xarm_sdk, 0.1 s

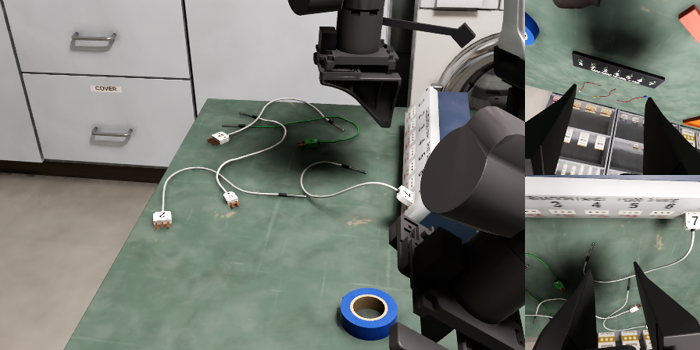R 312 -135 116, 7 7 -99, -7 100 6, 45. L 320 310 113, 56 -13 -82, 12 99 -8, 75. Camera 430 690 552, 5 -84 -54, -100 -3 -5
right.set_servo_cartesian([311.9, -134.5, 116.1, 176.5, 4.6, -176.2])
right.set_gripper_position(510)
left.set_servo_cartesian([319.7, 310.0, 113.1, -174.5, 34.6, 176.4])
left.set_gripper_position(850)

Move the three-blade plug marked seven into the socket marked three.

right.set_servo_cartesian([311.8, -100.0, 114.1, 177.5, -2.0, -179.8])
